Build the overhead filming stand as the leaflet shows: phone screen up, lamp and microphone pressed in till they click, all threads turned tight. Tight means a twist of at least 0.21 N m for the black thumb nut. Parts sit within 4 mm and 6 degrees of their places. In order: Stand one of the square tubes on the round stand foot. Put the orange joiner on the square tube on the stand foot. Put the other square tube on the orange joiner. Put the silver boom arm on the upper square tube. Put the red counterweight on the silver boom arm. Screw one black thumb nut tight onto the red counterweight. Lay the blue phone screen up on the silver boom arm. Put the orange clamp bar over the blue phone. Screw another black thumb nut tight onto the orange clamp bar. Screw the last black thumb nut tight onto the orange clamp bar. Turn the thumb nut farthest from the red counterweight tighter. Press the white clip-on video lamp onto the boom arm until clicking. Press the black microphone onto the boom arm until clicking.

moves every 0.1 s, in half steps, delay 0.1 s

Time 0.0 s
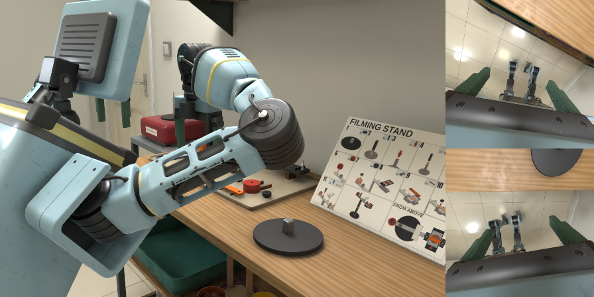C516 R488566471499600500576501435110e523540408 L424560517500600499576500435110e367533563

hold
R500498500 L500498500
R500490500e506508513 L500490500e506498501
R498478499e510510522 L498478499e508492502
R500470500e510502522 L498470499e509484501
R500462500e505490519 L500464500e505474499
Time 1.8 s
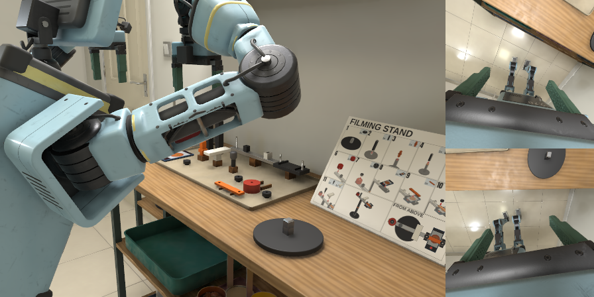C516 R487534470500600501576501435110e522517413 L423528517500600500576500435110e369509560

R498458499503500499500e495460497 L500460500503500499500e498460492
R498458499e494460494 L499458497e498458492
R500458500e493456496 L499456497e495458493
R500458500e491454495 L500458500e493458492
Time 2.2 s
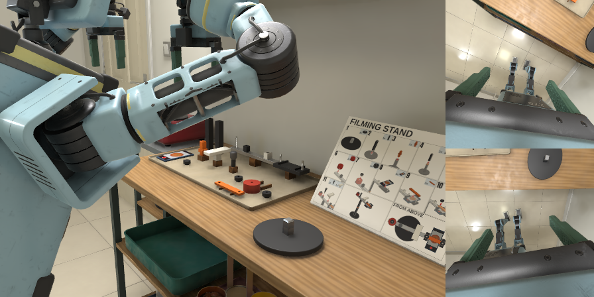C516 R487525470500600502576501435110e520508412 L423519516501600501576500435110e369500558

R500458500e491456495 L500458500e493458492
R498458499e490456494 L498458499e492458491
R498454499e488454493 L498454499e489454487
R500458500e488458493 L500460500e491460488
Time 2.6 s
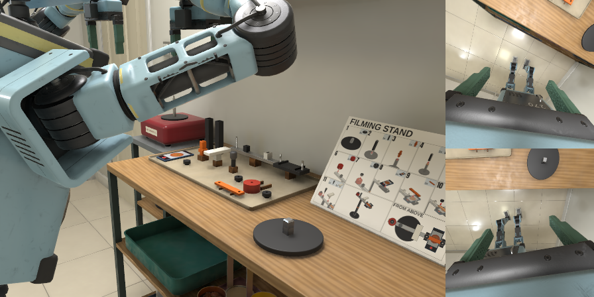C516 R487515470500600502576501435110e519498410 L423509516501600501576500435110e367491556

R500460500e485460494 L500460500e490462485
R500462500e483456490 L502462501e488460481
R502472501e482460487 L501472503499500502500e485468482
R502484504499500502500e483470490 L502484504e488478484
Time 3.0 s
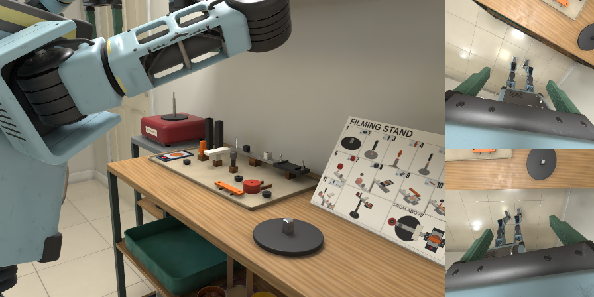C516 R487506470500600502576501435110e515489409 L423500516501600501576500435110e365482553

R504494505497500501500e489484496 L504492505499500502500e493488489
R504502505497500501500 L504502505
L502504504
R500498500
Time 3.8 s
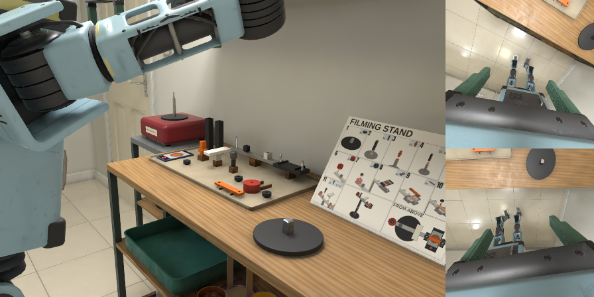C516 R488505471500600500576500435110e513486408 L424499517499600500576500435110e364479551

L500498500500500500500 B501504488
B502506480
B503508472
B504510465
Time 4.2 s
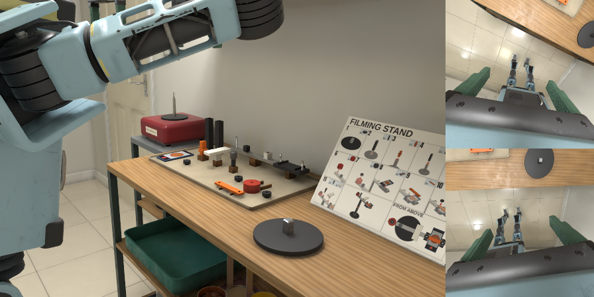C516 R488505468500600500573501432110e511486404 L426499517499600499574500433110e367479553

R500498500 B505512458
B506514451
B506516445
B507517439
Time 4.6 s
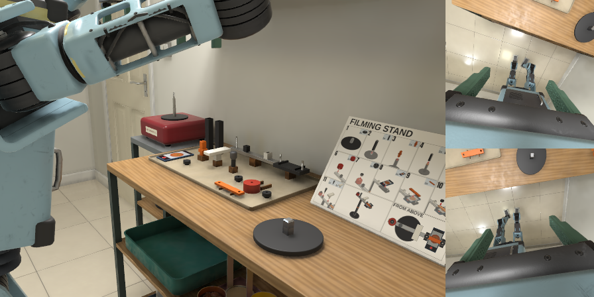C516 R489505460500600500565501424110e504486394 L433499516499600499565500424110e379479559

B508518434
B509520429
B509521426
B509522422
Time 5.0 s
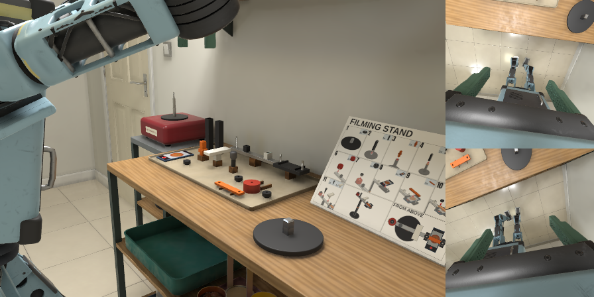C516 R488505447500600501548501413110e491486379 L444499513499600500549500413110e400479565

B509522419
B510523417
B510524417
B510524416
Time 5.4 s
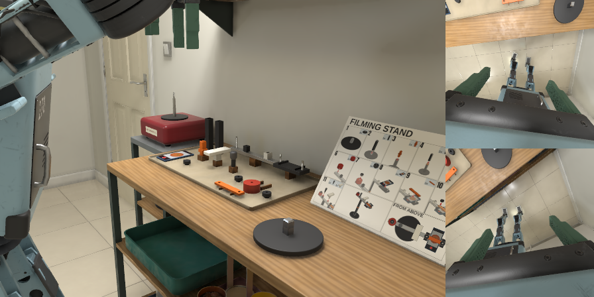C516 R484505432500600501526501403110e470486365 L457498506499600500527500404110e426479568

B510523416
B511523417
B510523419
B510522421
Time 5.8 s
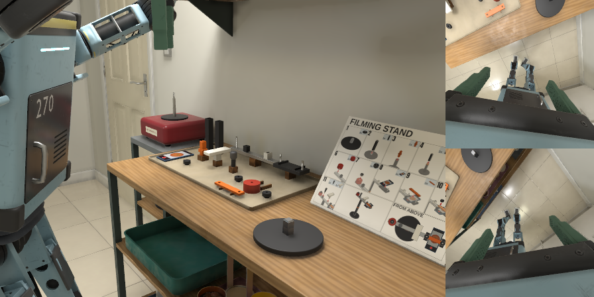C516 R476505418500600501501501400110e446486356 L468498496499600500502500400110e454479563

B509521424
B508520428
B508519433
B507518438
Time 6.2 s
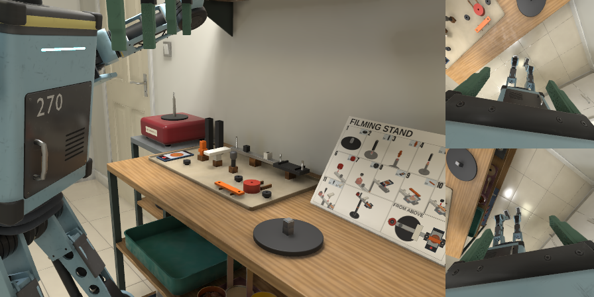C516 R465505406500600501478501402110e422486354 L476499485499600500479500402110e477479554

B507516443
B506514449
B505512455
B504511462
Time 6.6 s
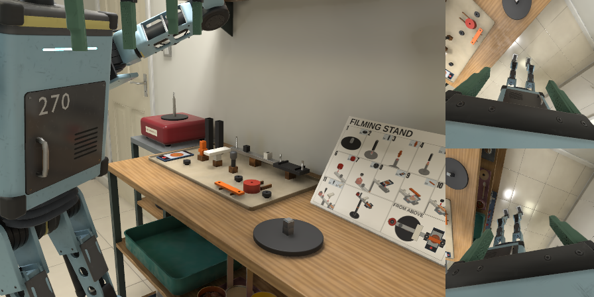C516 R456505400500600500462500408110e404485356 L480499475499600500462500407110e493479543

L498500499 B503509470
B502506478
B501504485
B501502492
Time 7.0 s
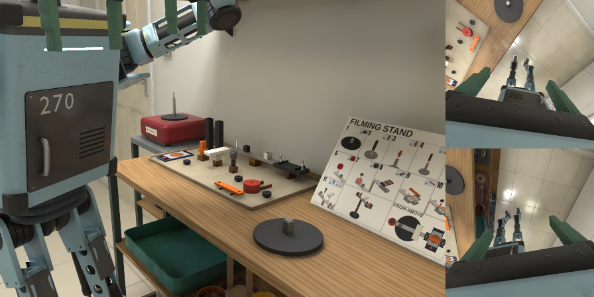C516 R450505397500600500453500412110e394485358 L482499469499600500453500412110e502479535

hold
hold
hold
hold
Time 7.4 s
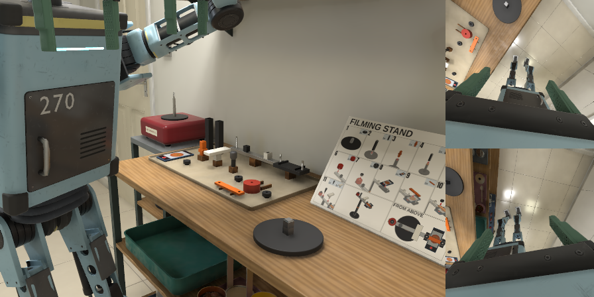C516 R450505396500600500452500412110e393485358 L482499468499600500452500412110e502479534

L502512529500488500500e499492541
L507526560500476500500e496482583
L510534582500470500500e487478610
L511538592500466500500e478480619
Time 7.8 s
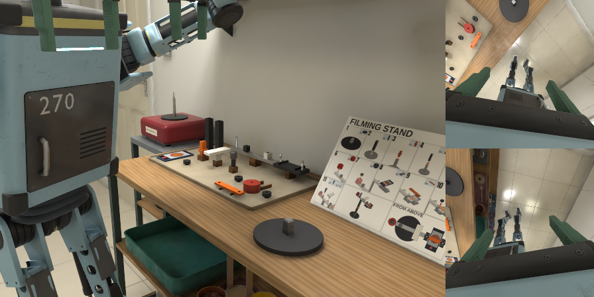C516 R450505396500600501452501412110e393485358 L483502476499600500463500407110e502477543

L510538594498464499500e472490620
L513544593499462502500e480520611
L513540593499462502500
L515540594502462501490
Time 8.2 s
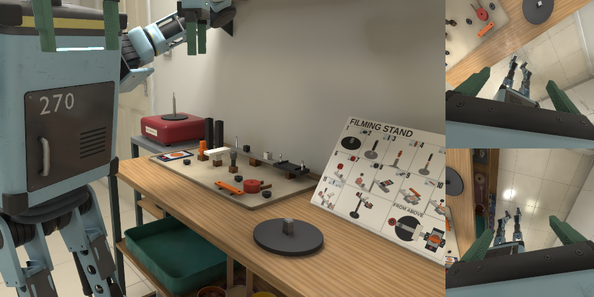C516 R450505396500600501452501412110e393486358 L485511497499600499490499401110e497477568

L515540594502462501500
L517540595500462500487
L518540593500462500500
L518540593502462501489
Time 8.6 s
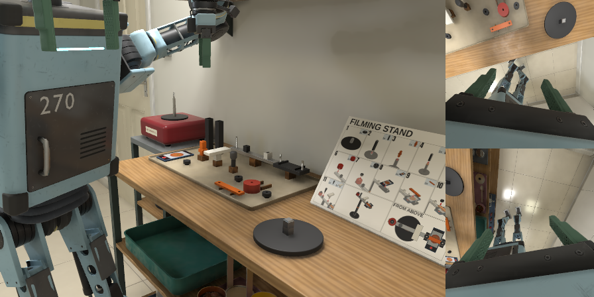C516 R450505396500600500452501412110e393485358 L489520517499600499518499402089e491488589

L518540593503464499500
L519540592501464498488
L519540592500462500500
L518540593502462501489
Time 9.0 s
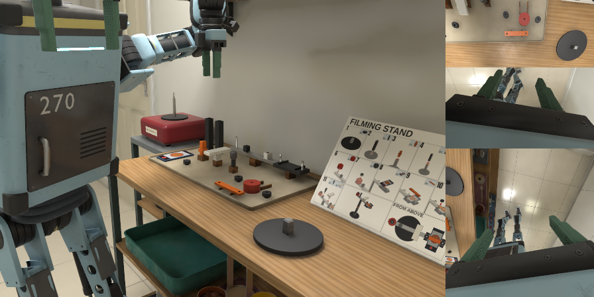C516 R450505396500600500452501412110e393486358 L493529537500600499545499410065e480501606

L518540593502462501500
L519538592501462498490
L519538592501462498500e432550534
L519540592502462501500e430542529
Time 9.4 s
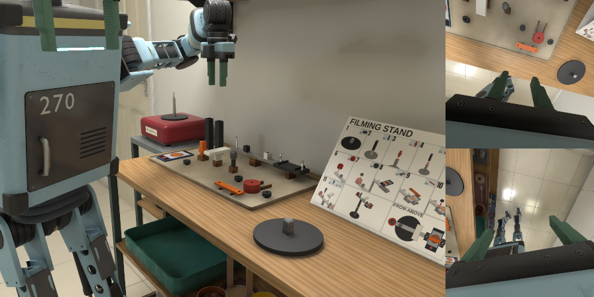C516 R450505396500600500452501412110e393486358 L498537557500600499568499427044e464513617

L519540592500462500500e424522528
L518538593501462498500e424498523
L516536592503464499500e428484521
L514538591502464501500e433474517
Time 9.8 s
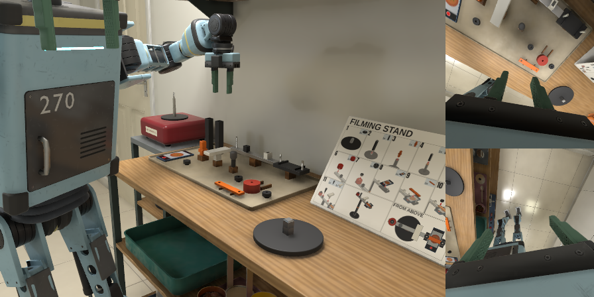C516 R450505396500600500452501412110e393485358 L502546577499600499586500449044e448519623

L514536591501462498500e437468512
L513538593501462498500e449476508
L510538591501462498500e460492505
L507538592501462498500e468500503
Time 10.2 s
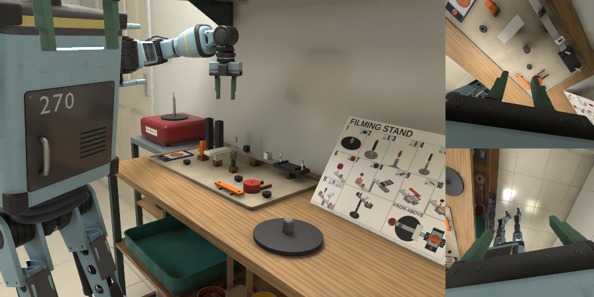C516 R450505396500600500452501412110e393485358 L505554597500600499597500475044e435513626

L507538592500464500500e474502501
L505538591500464500500e481502501
L501538591501462498500e484504500
L496536590501462498500e486504501
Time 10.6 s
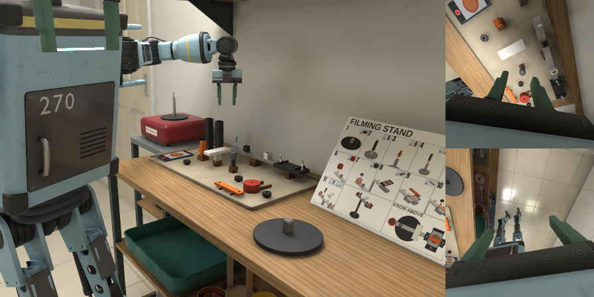C516 R450505396500600500452501412110e393486358 L506562617500600499600500503044e430513627

L494538591502462501500e493504500
L491538592502462501500e496504500
L486538591500462500500e498506499
L483538589501464498500e498508499
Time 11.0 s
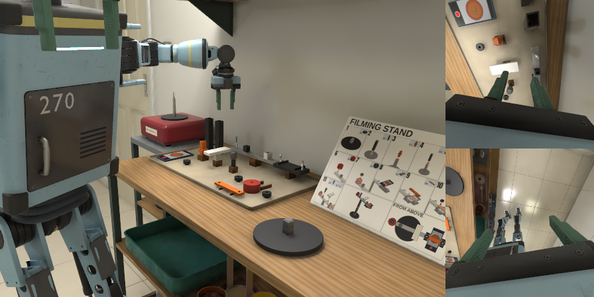C516 R450505396500600501452501412110e393485358 L505571637499600500595501531044e428514627

L481534588501464498500e502508501
L479534585500466500500e507508500
L478530570502470501500
L481524556502476501500
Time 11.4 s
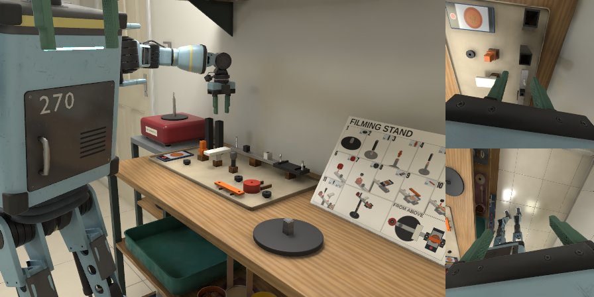C516 R449505396500600500452501412110e393485358 L500578656500600499584501555044e428516627

L491510532
L496504511501496498500
hold
hold
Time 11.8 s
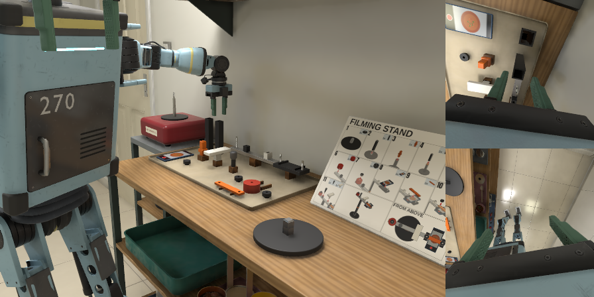C516 R450505396500600500452500412110e393486358 L498581662500600500579500562044e430517626

hold
hold
L500516496
L502534492500498500500
L501536494
